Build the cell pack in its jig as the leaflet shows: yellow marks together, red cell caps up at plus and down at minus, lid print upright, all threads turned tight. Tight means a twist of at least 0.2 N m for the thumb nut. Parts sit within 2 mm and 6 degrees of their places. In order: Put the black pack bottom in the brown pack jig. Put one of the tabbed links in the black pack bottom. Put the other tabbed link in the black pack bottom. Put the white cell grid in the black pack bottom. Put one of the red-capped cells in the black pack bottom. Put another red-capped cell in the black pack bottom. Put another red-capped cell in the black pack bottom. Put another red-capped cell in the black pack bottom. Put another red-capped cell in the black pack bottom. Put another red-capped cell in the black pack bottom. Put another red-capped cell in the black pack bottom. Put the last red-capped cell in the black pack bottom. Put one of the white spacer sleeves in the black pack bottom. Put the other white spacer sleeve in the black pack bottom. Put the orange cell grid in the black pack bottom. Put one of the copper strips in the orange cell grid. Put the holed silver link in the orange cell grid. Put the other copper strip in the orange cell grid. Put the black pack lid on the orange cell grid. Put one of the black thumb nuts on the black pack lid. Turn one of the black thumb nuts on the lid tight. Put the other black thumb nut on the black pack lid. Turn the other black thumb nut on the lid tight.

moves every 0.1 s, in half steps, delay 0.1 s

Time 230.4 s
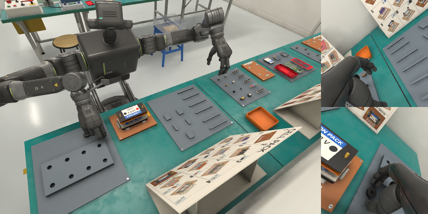C548 R444654351501600499551499414037t515520625i524574625m506572624r490540566l479539559e352614363 L573622426500600500449500586074t515498624i524409626m507409625r490460566l479461559e566619511

hold
R498504501502500501500t500506500i500495500m500497501
hold
R498502501t500505500i500495500m500496501
Rt500505500i500495500m500495500
Rt500505500i500495500m500495500
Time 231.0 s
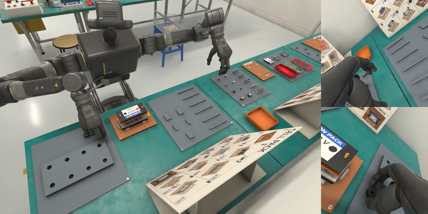C548 R444654351500600499551499414027t515526625i524568625m506569626r490540566l479539559e352614363 L573622426500600500449500586074t515498624i524409626m507409625r490460566l479461559e566619511

Rt500505500i500495500m500494500
Rt500499500i500495500m501500500
Rt500503499i500499499m500498499
Rt501511497i499497499m500496498r500501498l500500499
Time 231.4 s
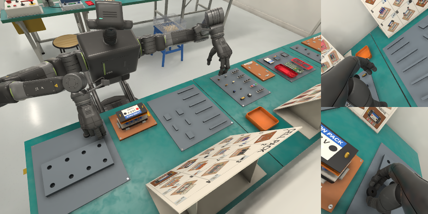C548 R444654351500600500551500414021t515528625i524564626m506564626r490540566l479539559e352614363 L573622426500600500449500586074t515498624i524409626m507409625r490460566l479461559e566619511

Rt502517495i499495498m499493497r500500497l501500497
R498488501t501513497i499495499m499494498r500500497
R498468501r500500497l501501497
R503442503500498500500t501511497r500500497
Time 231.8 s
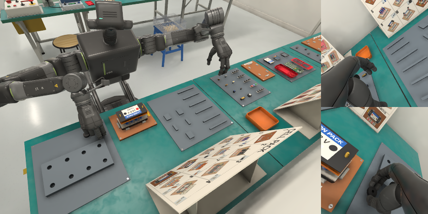C548 R444654351500600500551500414018t515531624i524564625m506564625r490540564l479539557e352614363 L573622426500600500449500586074t515498624i524409626m507409625r490460566l479461559e566619511

R513416509500492500500i499494498r500500497l500500498e515460502
R530412519500482500500r500500497l500500498
R547424529499470498500
R559446536500464500500r500501497l500501498
